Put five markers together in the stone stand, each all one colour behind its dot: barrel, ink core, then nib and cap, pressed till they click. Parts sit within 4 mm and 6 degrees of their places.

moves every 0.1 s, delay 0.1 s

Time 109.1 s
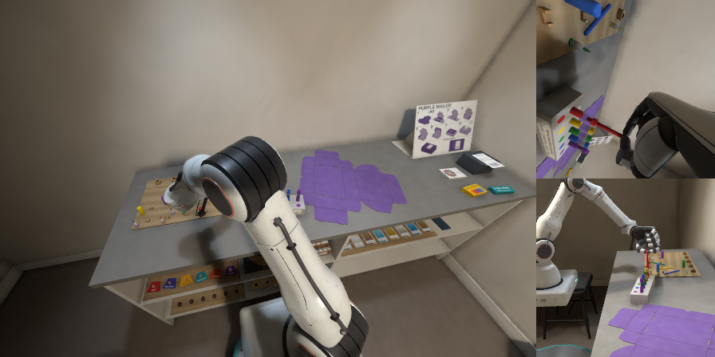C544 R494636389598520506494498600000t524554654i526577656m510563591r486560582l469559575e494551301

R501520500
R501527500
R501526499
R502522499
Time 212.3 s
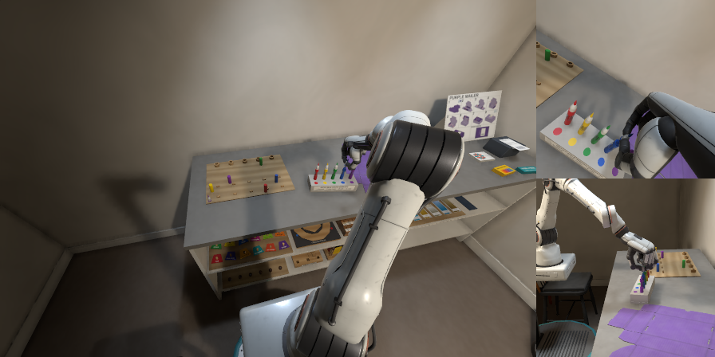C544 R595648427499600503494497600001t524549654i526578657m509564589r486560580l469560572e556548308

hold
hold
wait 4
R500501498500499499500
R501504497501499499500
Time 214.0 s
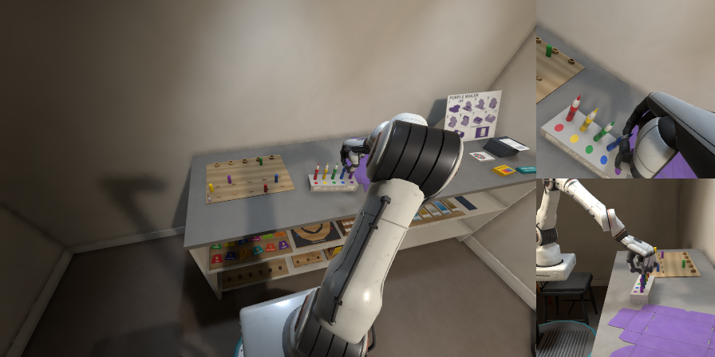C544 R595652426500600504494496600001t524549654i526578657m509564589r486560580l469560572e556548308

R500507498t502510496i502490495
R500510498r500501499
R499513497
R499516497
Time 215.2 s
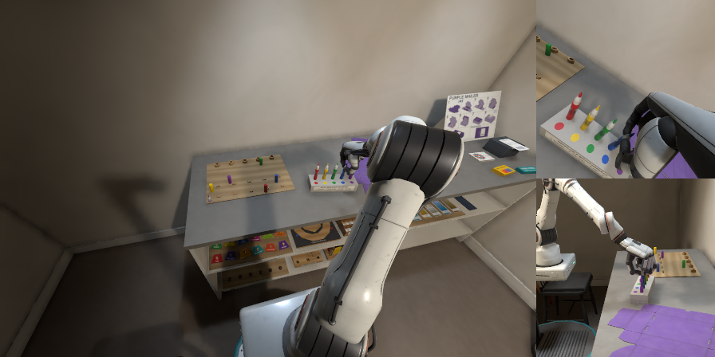C544 R595654426500600506494494600000t524549653i527578655m509564589r486561579l469559572e557548308

R499492500
R499492499
R500494499
hold
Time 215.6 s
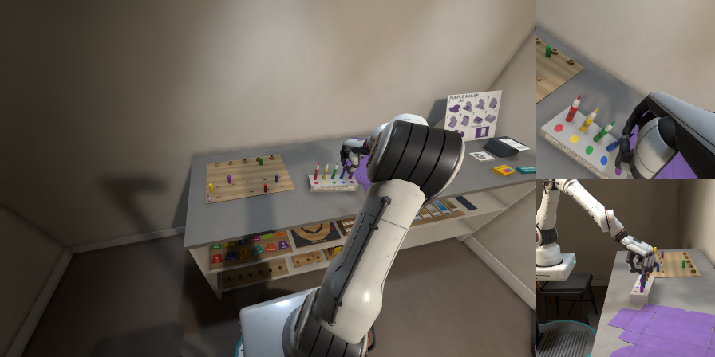C544 R595651426500600506494494600000t524550654i527578657m509564589r486561579l469559572e556548307

hold
hold
hold
hold
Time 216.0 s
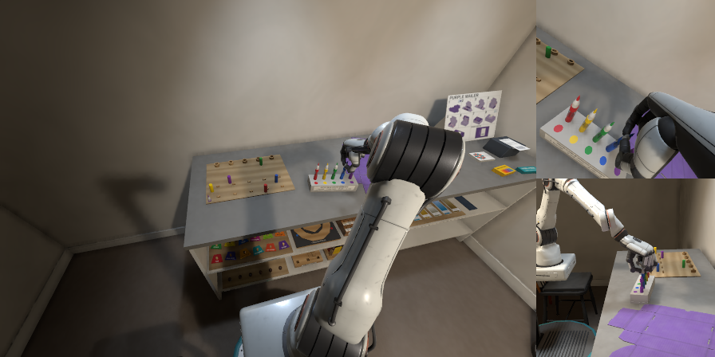C544 R595651426500600506493494600000t524550654i527578657m509564589r486561579l469559572e556548307

hold
hold
hold
hold
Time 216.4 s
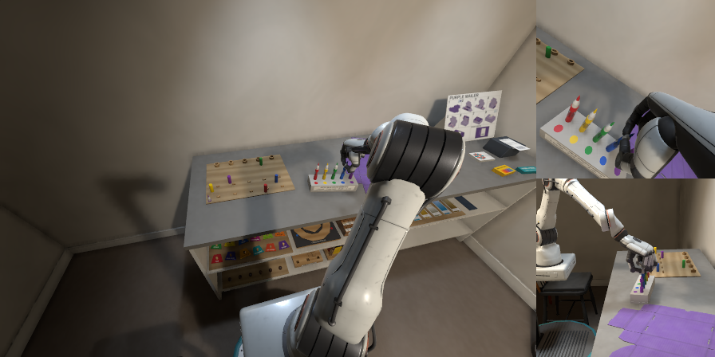C544 R595651426500600506494494600000t524550654i527578657m509564589r486561579l469559572e556548307

R499505499t501506498i501494497
R499509499t500501500i500499500
R499508499t500499500i500501500
R500501499t500498500i500502500
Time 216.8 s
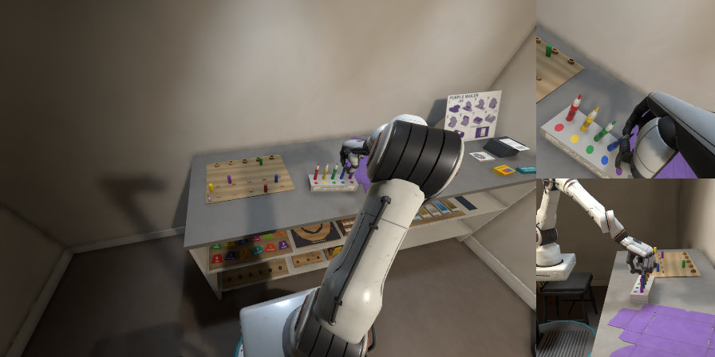C544 R595653426500600506494494600000t524549654i527578657m509564589r486561579l469559572e556548308

Rt500497500i500502500
Rt500497500i499503500
R500500499t500492500i498510500m500499505r500499502l500499502
Rt500494500i498510499m500498510r500497509l501497507
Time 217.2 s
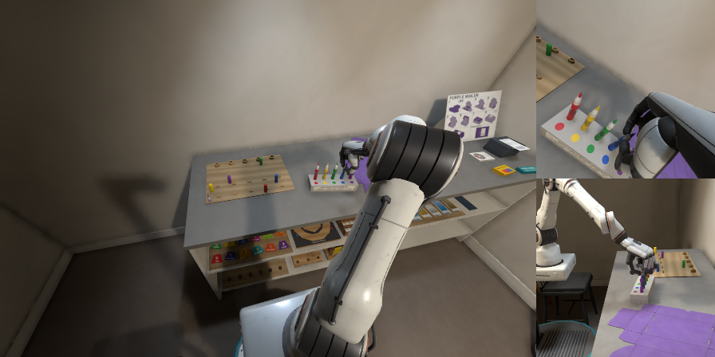C544 R595654426500600506493494600004t524546654i527580657m509564589r486561579l469559572e556549308

Rt501497501i499507500m500497511r500499507l501498505
Rt501501500m500499510r500499504l501498507
R499492499t500499500i499504500m500500506r500497505l501499506
R499481499t500497500i499504500r500497505
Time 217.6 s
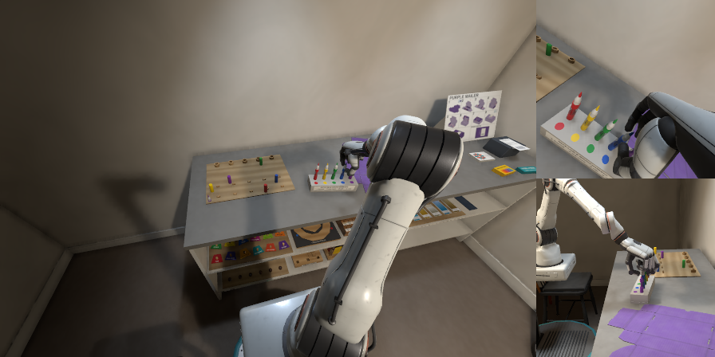C544 R595654426500600506494494600013t524542655i525590657m509561601r486559587l469557579e557549308

R498469499m500500502r500499506
R496460498500498500500r500500503l500500502
R485461497500495500500r500501502
R470470495500493500500
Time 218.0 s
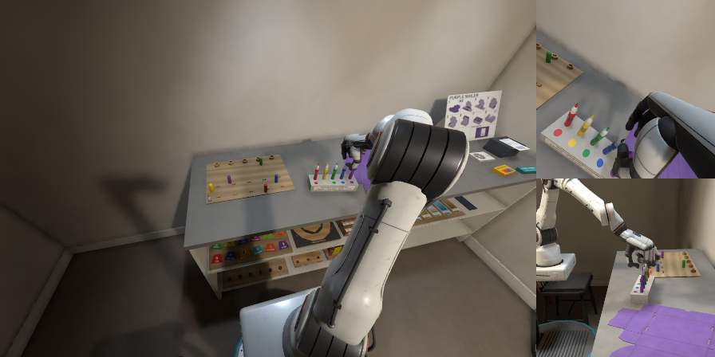C544 R594643426500600506492494600017t524539655i524594657m509561605r486556593l470556584e554546305

R456486492499491499500
R450499490499489499500
R447506490499488500500
R448509490499488500500
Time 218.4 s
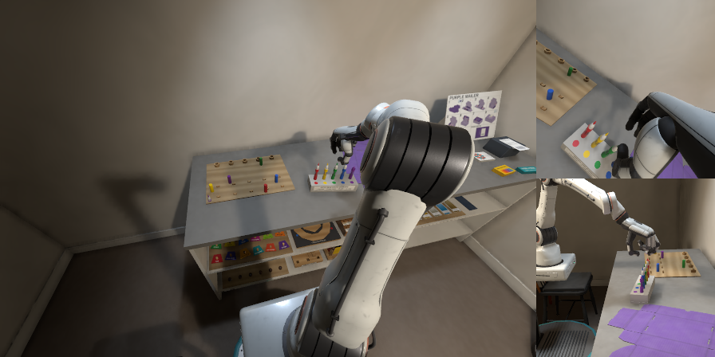C544 R578635423501600506480495598018t524538655i524594657m509561605r486557594l469556585e548542299

R448509490500488500500
R447510490500487500500
R447509490500486500500
R447509490499485500500
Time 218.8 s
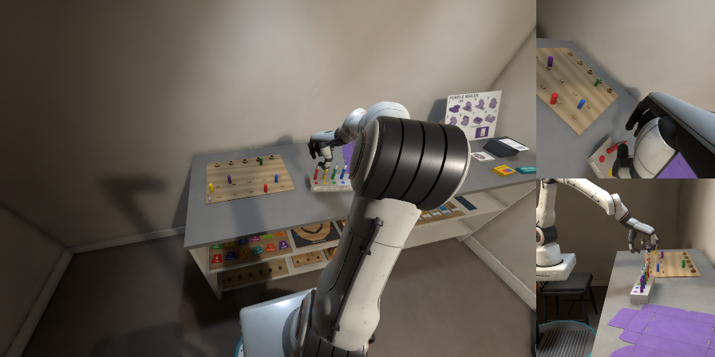C544 R555639420502600506462495592018t524538655i524594657m509561605r486557594l469556585e542540295

R448509491499485500500
R449509491500485500500
R448509490500485500500
R448508490500485500500
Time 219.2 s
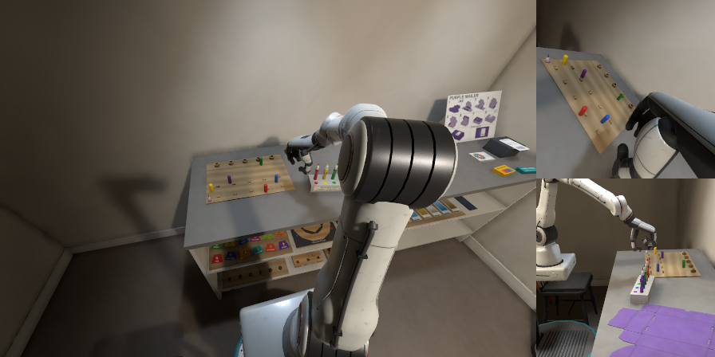C544 R533644416502600505442497582018t524538655i524594657m509561605r486557594l469556585e538540295

R449509491500485500500
R448509491500485500500
R448509490500485500500
R449509490500485500500
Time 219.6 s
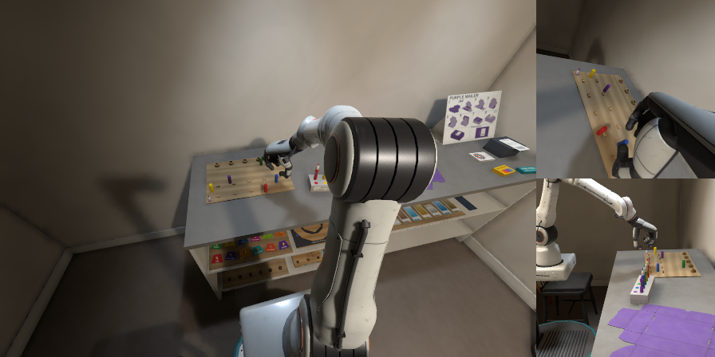C544 R510648412503600506425498566018t524538655i524594657m509561605r486557594l469556585e534540297

R448509491501485501500
R448508491501486501500
R448509490500486500500
R449509490500487500500
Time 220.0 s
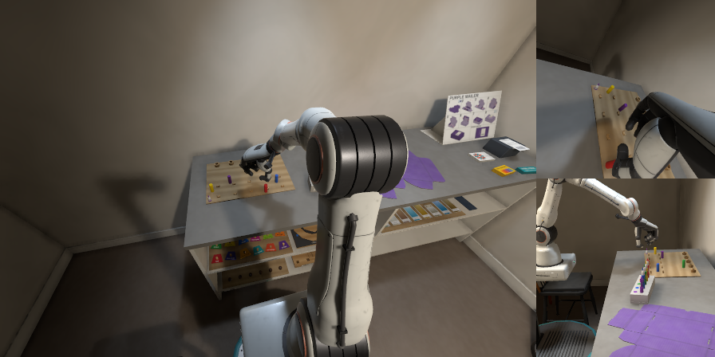C544 R487652408503600507412499548018t524538655i524594657m509561605r486557594l469556585e529542301

R448509491501487501500
R448509491501487501500
R449509491501488501500
R449508491501489501500
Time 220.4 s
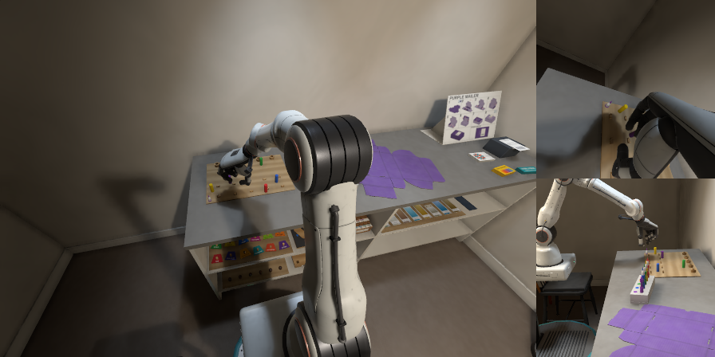C544 R464656404503600508405500530018t524538655i524594657m509561605r486557594l469556585e522545306

R449508491501490501500
R449509491501491501500
R458511492500493501500
R472514495500496501500
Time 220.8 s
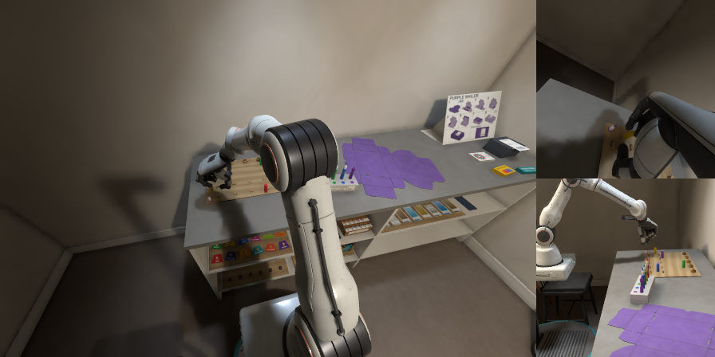C544 R442660400502600509401501515018t524538655i524594657m509561605r486557594l469556585e513549311

R487512498
R495507500
hold
R501499500
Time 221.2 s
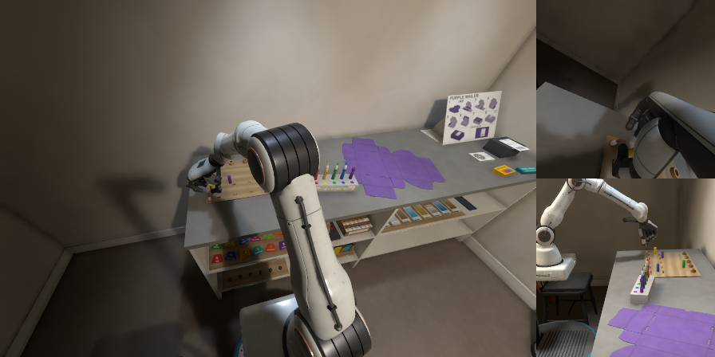C544 R434666399502600509401501511018t524538655i524594657m509561605r486557594l469556585e509553314

hold
hold
hold
hold
R503499500
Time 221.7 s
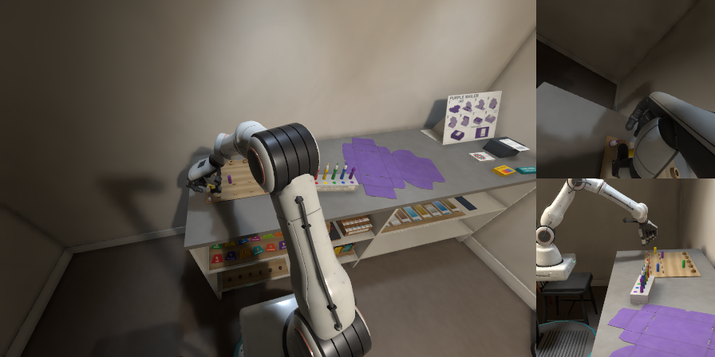C544 R434666399501600509401500511018t524538655i524594657m509561605r486557594l469556585e509553314

hold
hold
R501499499
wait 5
R499508500t500506500i501495500
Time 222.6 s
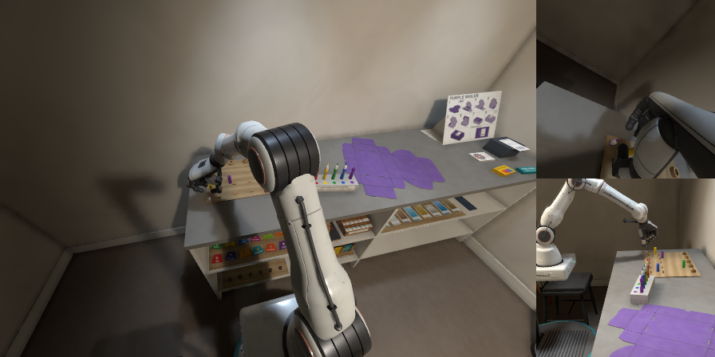C544 R434666399501600509401500511018t524538655i524594657m509561605r486557594l469556585e509553314

R498517501500500501500
R499525501i501495500
R501525500i500495500
R501521499t500501500i500495500
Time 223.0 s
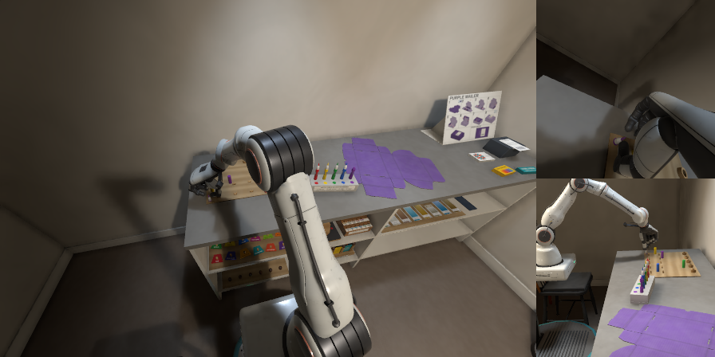C544 R433674400501600509401500511010t524544655i525589657m509561605r486557594l469556585e508555317

R501515499t500501500i500495500
R501507499t500503500i501495500
Rt500504500i501495500
Rt500504500i501494500
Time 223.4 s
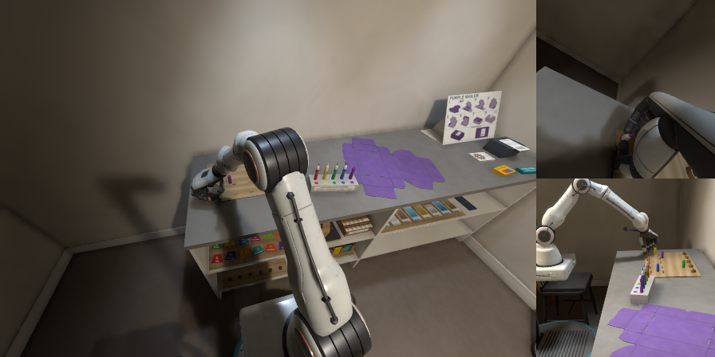C544 R433680400501600509401500511005t524546655i526583657m509561605r486557594l469556585e506558320

Rt500504500i500494500
Rt500499500i500499500
Rt500501499i500498498r500500499l501500499
Rt501504498i501496497m500500496r500500496l501500496
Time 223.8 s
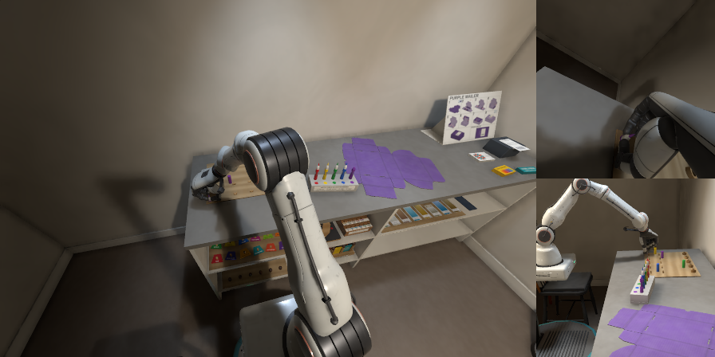C544 R433680400501600509401500511001t524548655i526580658m509561605r486557594l469556585e507558320

Rt501506497i501495497
R501498499m500500495r500500496l501501496
R501492500t501506498i501494498m500500495r500500496l501501496
R501485500r500500496
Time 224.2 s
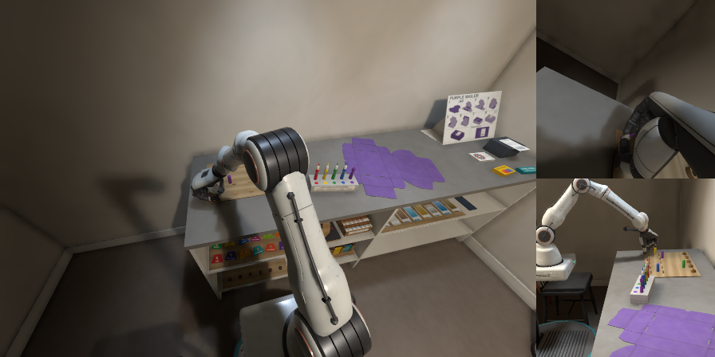C544 R433679400501600509401500511000t525549654i526579656m509561600r486557589l470556580e507557320

R501477500m500500496r500501496l500501497
R501473499m500500496r500501496l500501497
R501471499
R501476499m500500496r499501496l500501497
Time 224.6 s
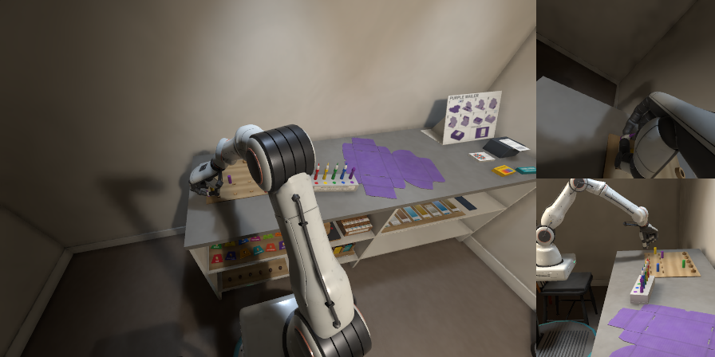C544 R433669400500600509401499511000t525549654i526578657m509562595r487558584l470558576e508554317

R500485500
R501494500m500501497r499501497l500501497
Rm500502498r500502498l500501498
R501499499
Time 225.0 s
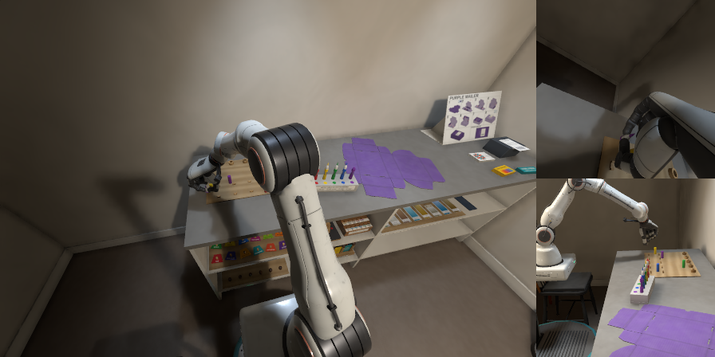C544 R433664400501600509401500511000t525549654i526578657m509562591r486558580l469559573e509553314

hold
Ri501494497m500501499r499502499
hold
R500499499
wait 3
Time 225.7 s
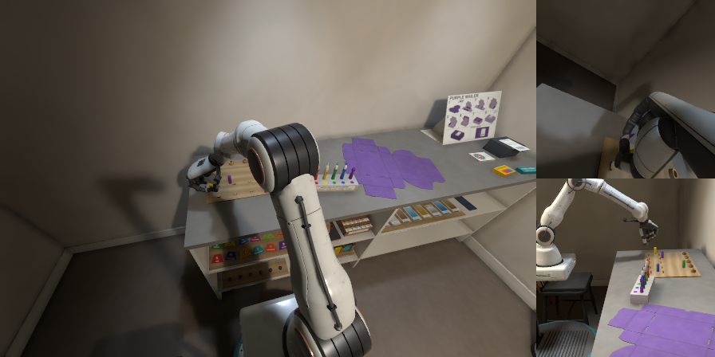C544 R433664400501600509401500511001t525549654i526578657m509564589r485561579l469560572e509553314

R513497500
R527494502500502500500
R541491504500505501500
R549490504500508501500
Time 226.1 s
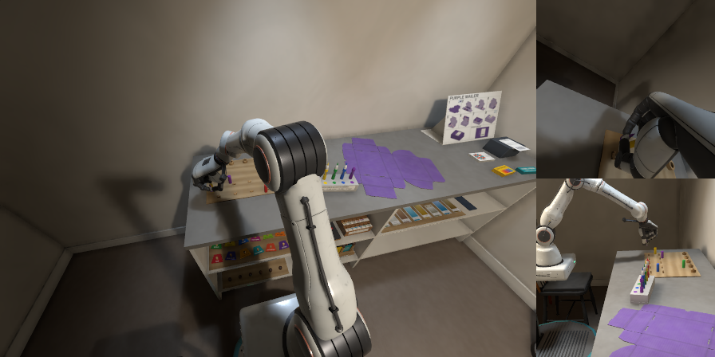C544 R440663400501600509401499513001t525549654i526578657m509564589r485561579l469560572e512551313

R553490504500509500500
R554490504500510500500
R553490504499511500500
R555490505499512500500
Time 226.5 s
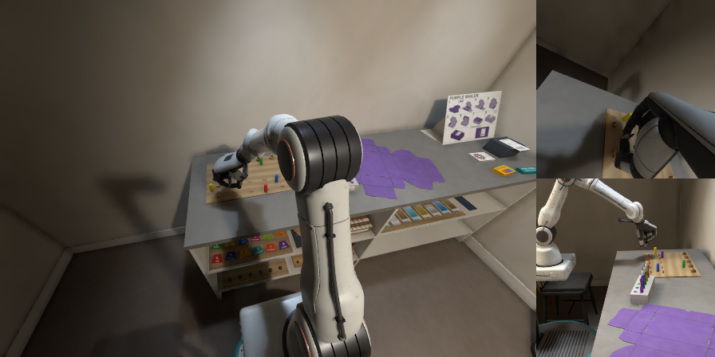C544 R463659403500600510404497527000t525549654i526578657m509564589r485561579l469560572e521545307

R554490505500512499500
R554490504500512499500
R554489504500513499500
R555489505500514499500
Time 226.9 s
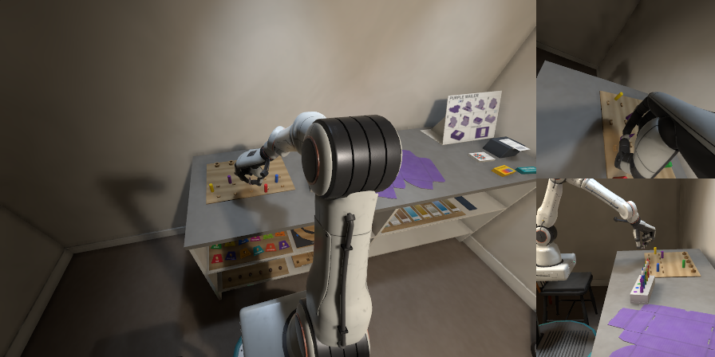C544 R486655405501600509410496544000t525549654i526578657m509564589r485561579l469560572e529542301

R553490504500514499500
R553490504500514499500
R554490504500514500500
R553490505500514500500
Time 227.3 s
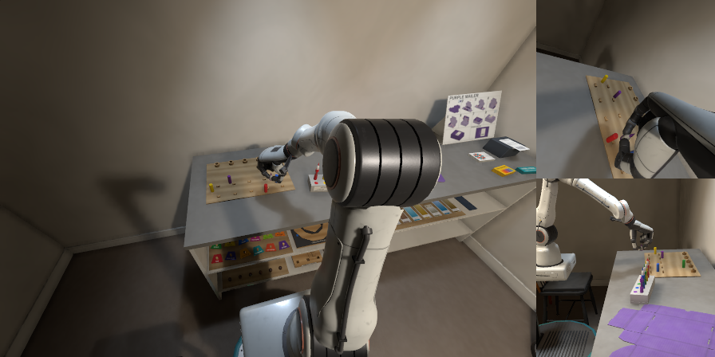C544 R509651407502600509422495562000t525549654i526578657m509564589r485561579l469560572e534539294

R554490505500515499500
R554490505500515499500
R553490505500515499500
R554489505500515499500
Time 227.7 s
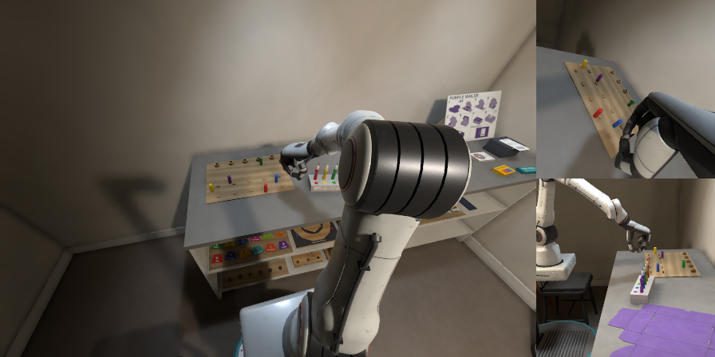C544 R532647409502600509437495578000t525549654i526578657m509564589r485561579l469560572e537538290

R553489505500514499500
R553489505501514499500
R553490505501514499500
R553490505500513499500
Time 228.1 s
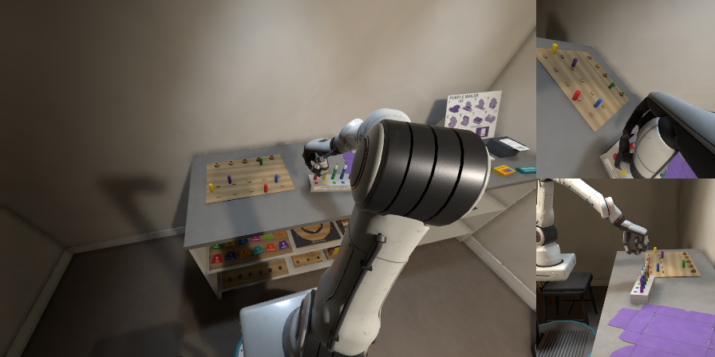C544 R555642411504600509455494589000t525549654i526578657m509564589r485561579l469560572e541538289

R554490505500513499500
R554490505501513498500
R553490506501512498500
R552492507500511499500
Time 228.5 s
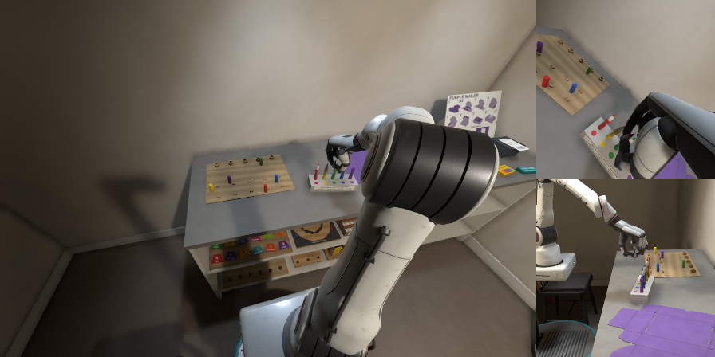C544 R578638413506599509473493596000t525549654i526578657m509564589r485561579l469560572e545539291

R549498511500510499500
R545505515501509499500
R536514519501508499500
R528520522501507499500
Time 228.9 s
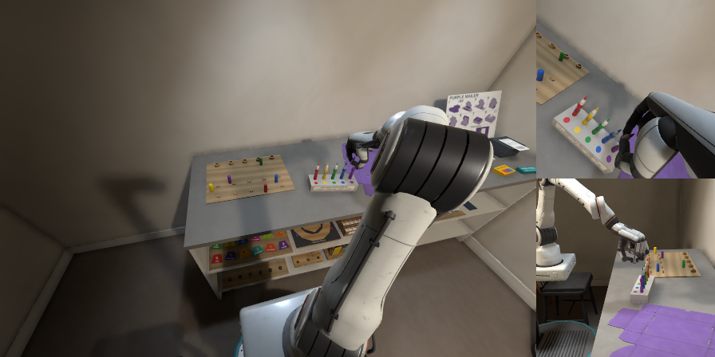C544 R599639418506600508487493599000t525549654i526578657m509564589r485561579l469560572e552542297

R518521522501505498500
R510518517501503498500
R504511510
R501504505
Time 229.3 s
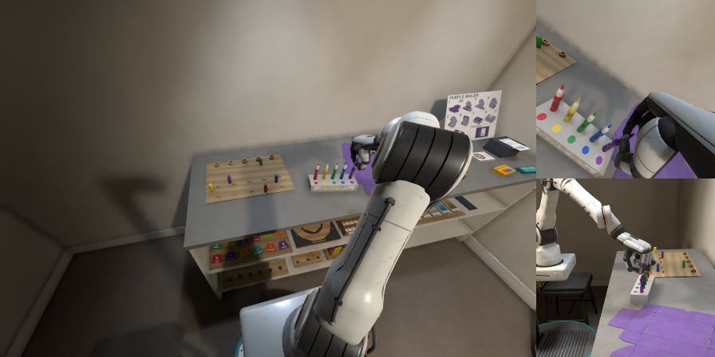C544 R606647426507600507494494600000t525549654i526578657m509564589r485561579l469560572e558548306

hold
hold
hold
hold
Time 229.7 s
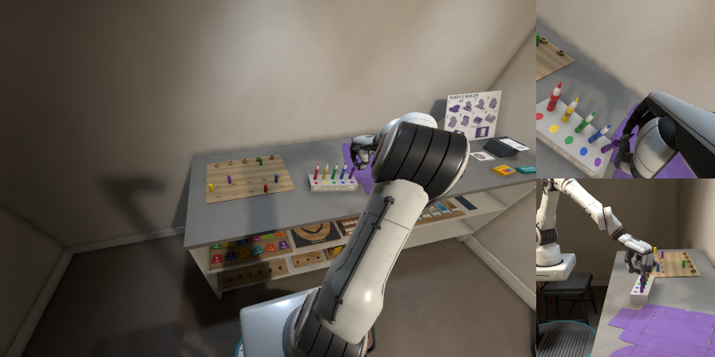C544 R606648427508599508493493600000t525549654i526578657m509564589r485561579l469560572e558549308

R499499499
hold
R498499499
hold
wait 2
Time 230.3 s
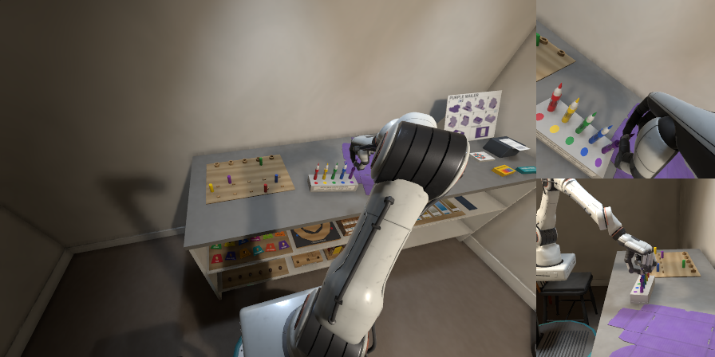C544 R606648427508599508493493600000t525549654i526578657m509564589r485561579l469560572e558549307

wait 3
R499502498
R500504497
R500505497
R500505498
